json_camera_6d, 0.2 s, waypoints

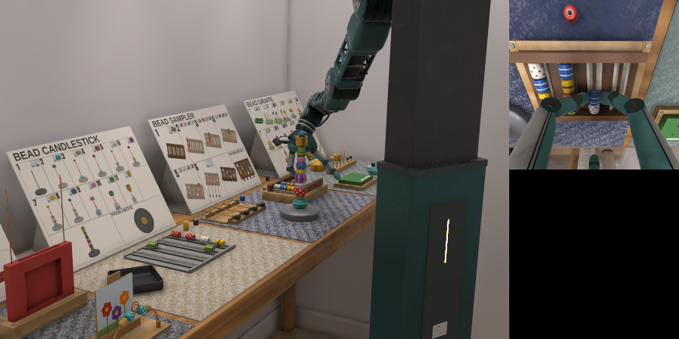R 157 32 2119, 6 98 19, 85 -15 50, 83, tips 0 -18 153, 15 8 153, -100 58 134. Base. Camera 560, 1 -97 -23
{"arm": {"position": [0.157, 0.032, 2.119], "rotation": [-0.516, -0.135, 0.846, 0.855, -0.145, 0.498], "gripper": 0.083, "thumb": [0.000, -0.018, 0.153], "index": [0.015, 0.008, 0.153], "middle": [-0.100, 0.058, 0.134]}, "base": [0.000, 0.000, 0.000]}

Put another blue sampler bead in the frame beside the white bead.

{"arm": {"position": [0.159, 0.034, 2.118], "rotation": [-0.516, -0.136, 0.846, 0.855, -0.145, 0.498], "gripper": 0.069, "thumb": [0.000, -0.014, 0.152], "index": [0.008, 0.005, 0.150], "middle": [-0.100, 0.058, 0.133]}, "base": [0.000, 0.000, 0.000]}
